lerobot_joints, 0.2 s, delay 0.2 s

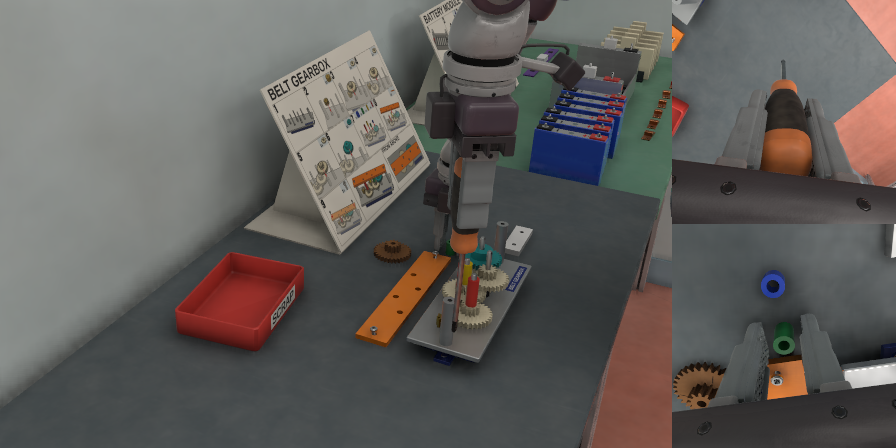R joints -11 59 27 74 0 19 -78, 473 -106 868, 0 0 -100, -100 0 0, 29. L joints 33 -7 34 105 0 48 -1, 323 355 1181, 0 0 -100, -53 85 0, 30. Torso joints 858. Base. Camera 127 1055 1541, 38 -79 -47, -90 -45 2
{"right_j1.pos": -11.3, "right_j2.pos": 59.4, "right_j3.pos": 27.3, "right_j4.pos": 74.2, "right_j5.pos": 0.0, "right_j6.pos": 18.8, "right_j7.pos": -78.5, "right_grip.pos": 31, "left_j1.pos": 32.6, "left_j2.pos": -6.5, "left_j3.pos": 34.4, "left_j4.pos": 104.7, "left_j5.pos": 0.2, "left_j6.pos": 47.6, "left_j7.pos": -0.8, "left_grip.pos": 32, "t1.pos": 858.1, "forward.pos": 0.0, "left.pos": 0.0, "turn_left.pos": 0.0}

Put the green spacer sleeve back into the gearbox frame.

{"right_j1.pos": -11.4, "right_j2.pos": 59.5, "right_j3.pos": 27.4, "right_j4.pos": 74.2, "right_j5.pos": 0.0, "right_j6.pos": 18.4, "right_j7.pos": -78.4, "right_grip.pos": 31, "left_j1.pos": 32.6, "left_j2.pos": -6.5, "left_j3.pos": 34.4, "left_j4.pos": 104.7, "left_j5.pos": 0.2, "left_j6.pos": 47.7, "left_j7.pos": -0.8, "left_grip.pos": 22, "t1.pos": 858.1, "forward.pos": 0.1, "left.pos": -0.1, "turn_left.pos": 0.0}
